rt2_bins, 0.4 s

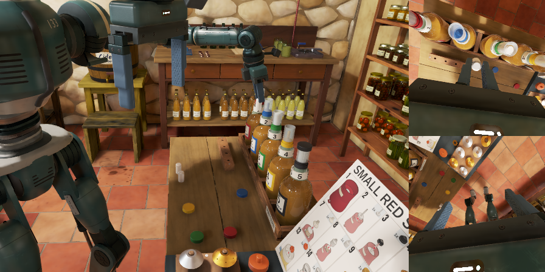R 526 -69 508, 0 0 -100, 0 -100 0, 110. L 471 558 297, 20 17 -97, 63 -78 -1, 21. Base. Camera 813 -419 655, -44 77 -45, 86 51 3

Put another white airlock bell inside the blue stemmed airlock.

0 128 128 128 128 128 128 0 135 178 154 128 129 131 212 128 128 128
